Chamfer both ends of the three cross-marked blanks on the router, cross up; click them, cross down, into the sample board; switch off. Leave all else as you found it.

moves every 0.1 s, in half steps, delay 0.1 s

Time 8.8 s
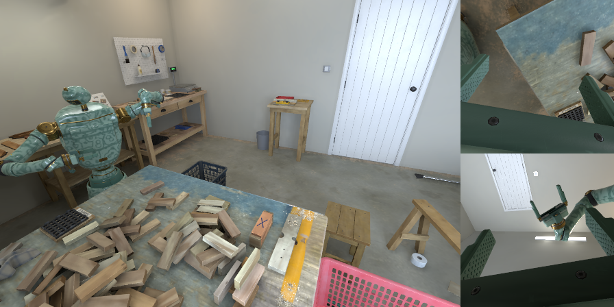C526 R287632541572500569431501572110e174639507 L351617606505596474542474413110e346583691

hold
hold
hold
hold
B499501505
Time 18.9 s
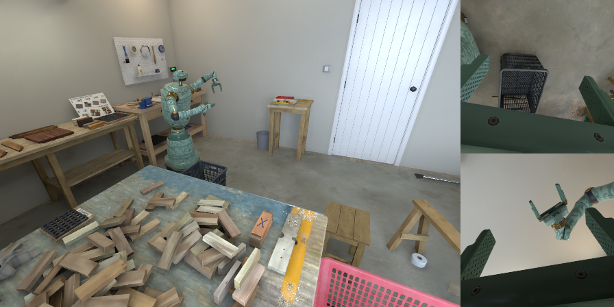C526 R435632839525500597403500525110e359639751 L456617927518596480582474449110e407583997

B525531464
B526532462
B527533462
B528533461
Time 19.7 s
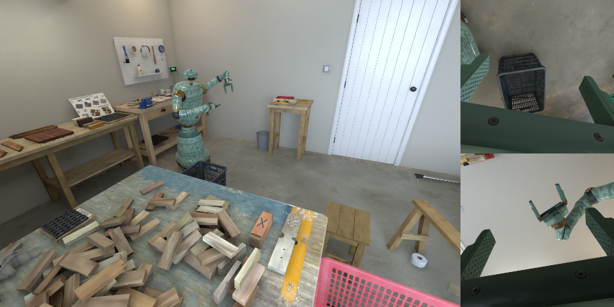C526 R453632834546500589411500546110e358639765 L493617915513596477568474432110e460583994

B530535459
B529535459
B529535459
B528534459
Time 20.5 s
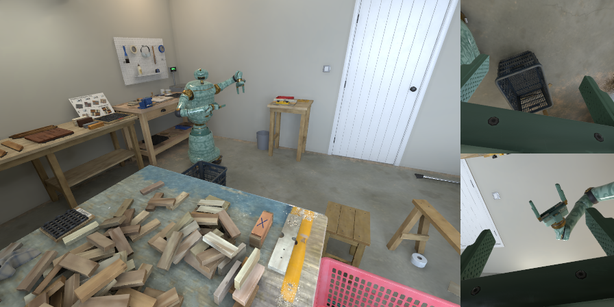C526 R469632824566500575425500566110e361639780 L528617893508596474550474417110e515583977

B525531464
B524529465
B523528466
B523528468
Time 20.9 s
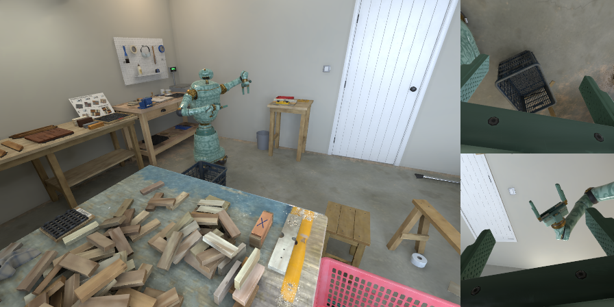C526 R476632819574500568432500574110e363639786 L541617881505596473540474412110e538583966

B521526470
B520524472
B519523473
B517522475
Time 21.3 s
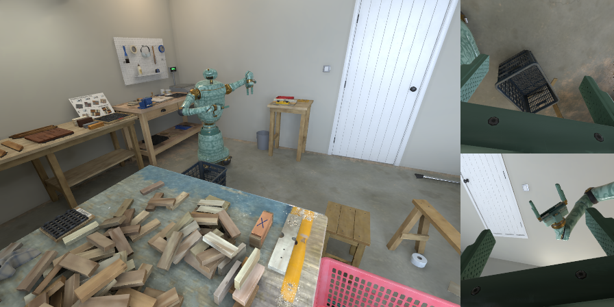C526 R481632813579500561439500579110e366639791 L552617870502596473532474409110e556583954

B515520478
B514517480
B513515482
B511514484
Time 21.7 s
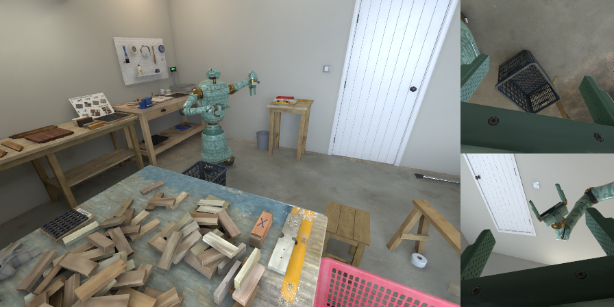C526 R485632809583500555445500583110e368639795 L559617861500596473526474407110e569583945

B509512486
B508510489
B506508491
B504505494
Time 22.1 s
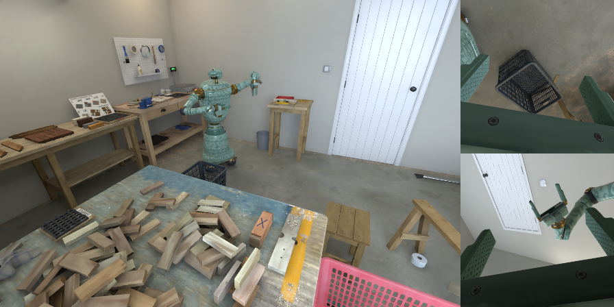C526 R487632807586500552448500586110e370639797 L563617855499596473522474406110e577583938

B502503497
hold
B501501499
B503501500
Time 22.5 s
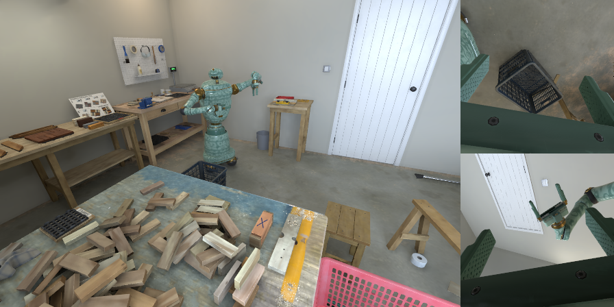C526 R487632806586500551449500586110e370639798 L564617853499596473521474406110e579583937

B505502500
B506503500
B507504500
B509505500
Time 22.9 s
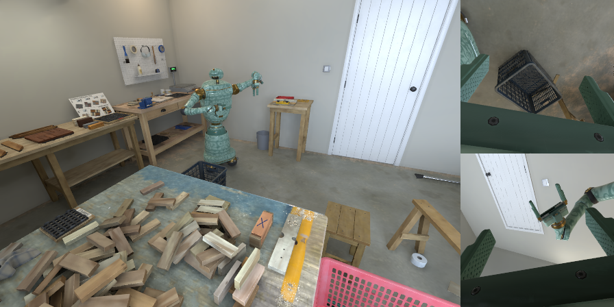C526 R489632804586500551449500586110e372639797 L566617851499596473521474406110e581583935

B511506500
B513507500
B514508500
B515509500
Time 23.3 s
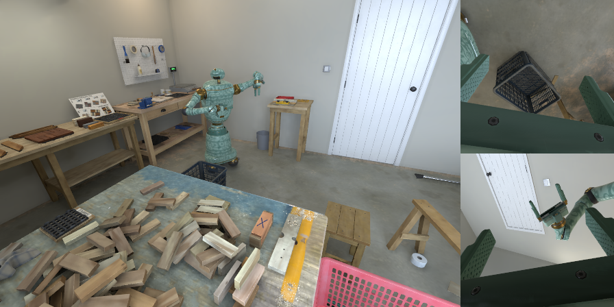C526 R493632802586500551449500586110e376639794 L570617849499596473521474406110e585583933

B517509501
B518510501
B519511500
B521512500
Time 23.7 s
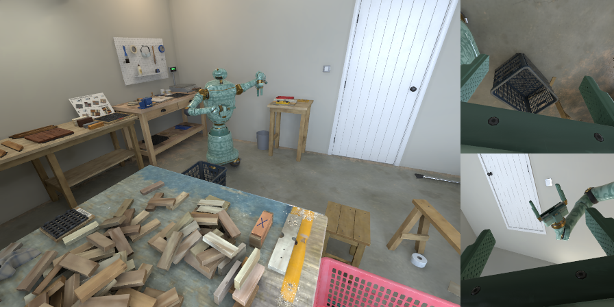C526 R500632798586500551449500586110e383639790 L577617845499596473521474406110e592583929

B522512500
B523512500
B524513500
B524513500
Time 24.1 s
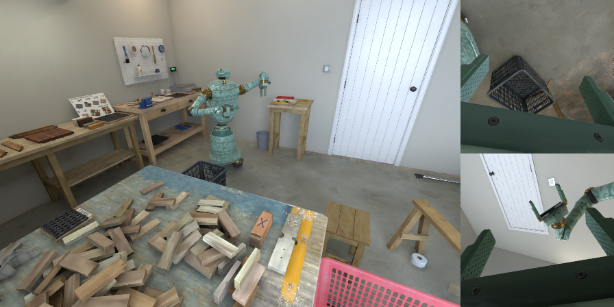C526 R509632793586500551449500586110e393639784 L586617840499596473521474406110e601583923

B525514500
B526514501
B527515500
B527515500
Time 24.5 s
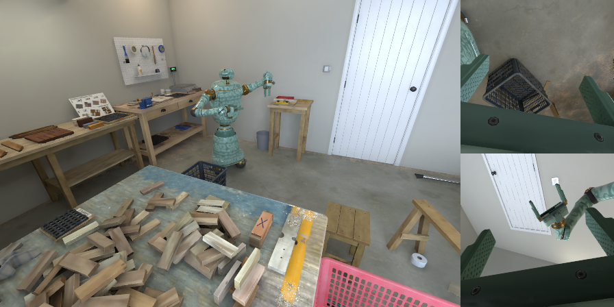C526 R520632786586500551449500586110e403639778 L597617834499596473521474406110e611583917

B527515500
B527515501
B527515500
B528515500
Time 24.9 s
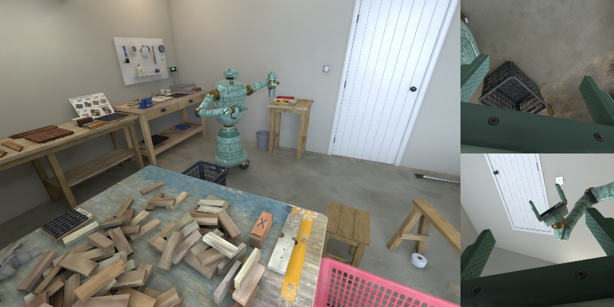C526 R531632780586500551449500586110e415639771 L608617827499596473521474406110e623583911

B528515500
B527515500
B527515500
B527515501
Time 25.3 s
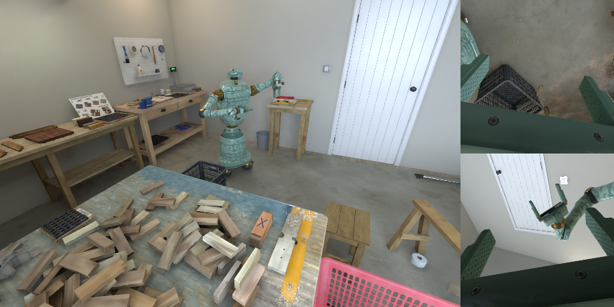C526 R543632773586500551449500586110e426639765 L620617820499596473521474406110e634583904

B526515501
B525514500
B525513500
B524513500
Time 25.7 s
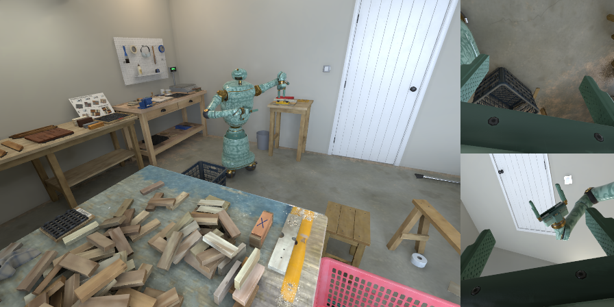C526 R554632767586500551449500586110e437639758 L631617814499596473521474406110e645583898

B523513500
B522513500
B521512500
B520511500
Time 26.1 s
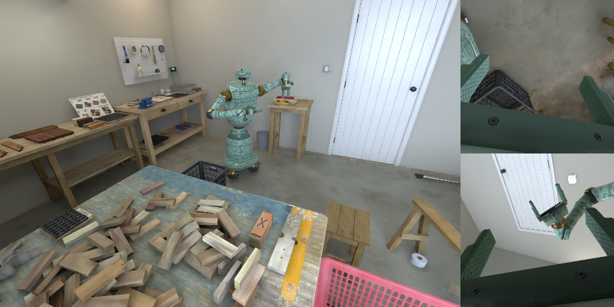C526 R564632761586500551449500586110e447639752 L641617808499596473521474406110e655583892

B519510501
B518509501
B516509500
B514508500
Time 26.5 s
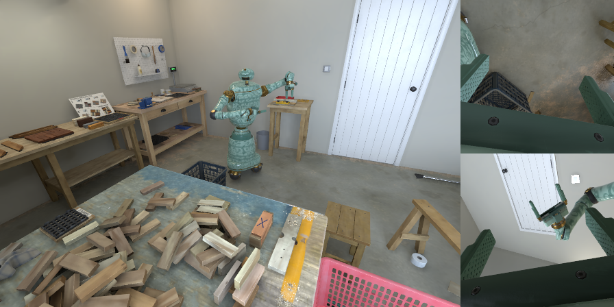C526 R572632756586500551449500586110e455639747 L649617804499596473522474406110e663583887

B513507500
B512506500
B510506500
B508505500
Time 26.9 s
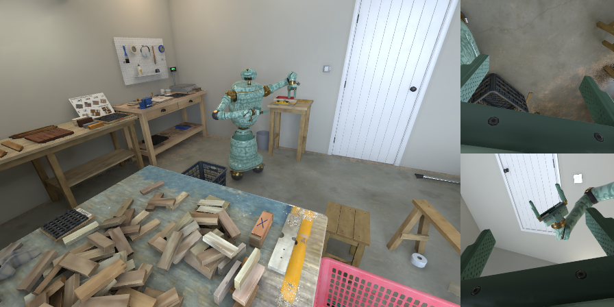C526 R578632753586500551449500586110e461639744 L654617800499596473521474406110e669583884

B507504500
B505503500
B503502500
hold
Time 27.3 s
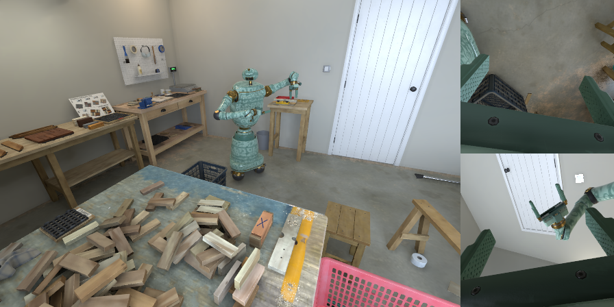C526 R581632751586500551449500586110e464639743 L658617799499596473521474406110e672583883

hold
B501500499
B503500498
B504501497
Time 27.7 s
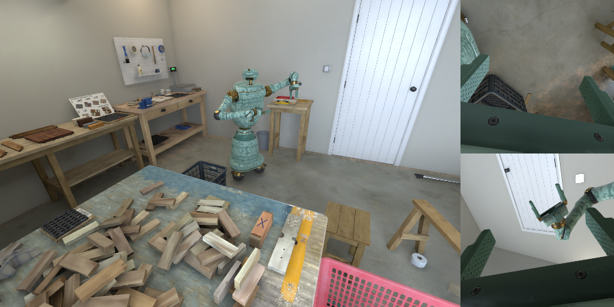C526 R581632751586500551449500586110e464639742 L658617798499596473521474406110e672583882

B504502496
B505502494
B507502493
B508502493
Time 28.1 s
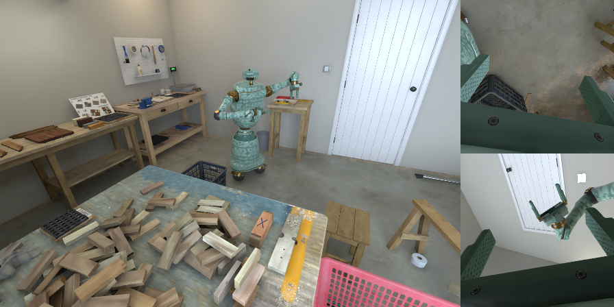C526 R581632749587500550450500587110e464639742 L659617796499596473520474406110e674583879

B509503492
B510503491
B511503490
B512504489
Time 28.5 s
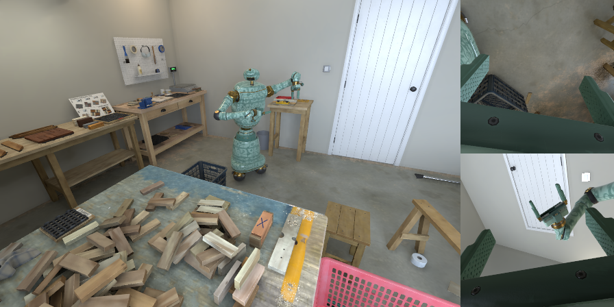C526 R581632745588500548452500588110e464639741 L660617790498596473518474405110e677583873

B513504487
B514504486
B514505486
B515505486
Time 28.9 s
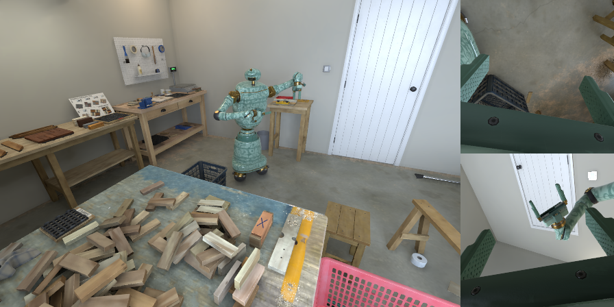C526 R581632740590500545455500590110e464639740 L661617781497596473514474405110e682583864

B517505485
B518505483
B519506482
B519506482
